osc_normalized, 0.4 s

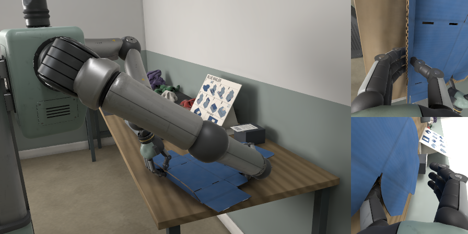R 721 -75 882, 46 83 -32, 16 27 95, 86, tips 0 -53 146, 23 51 146, 0 51 147, -23 51 146. L 428 59 871, 34 0 -94, 94 -4 34, 0, tips 0 9 144, 23 -8 147, 0 -7 146, -23 -6 146. Base. Camera -84 -971 1425, 47 83 -29, 86 -50 -5

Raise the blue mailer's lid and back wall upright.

[0.000, 0.000, 0.000, 0.000, 0.000, 0.000, -0.36, 0.000, 0.007, -0.004, 0.000, 0.000, 0.000, 0.000, 0.000, 0.000, 0.000, 0.000, 0.000, 0.000, 0.000, 0.000, 0.000, 0.000, 0.000, 0.73, 0.000, 0.072, 0.003, 0.000, -0.065, -0.003, 0.000, -0.074, -0.008, 0.000, -0.068, 0.002, 0.000, 0.000, 0.000]
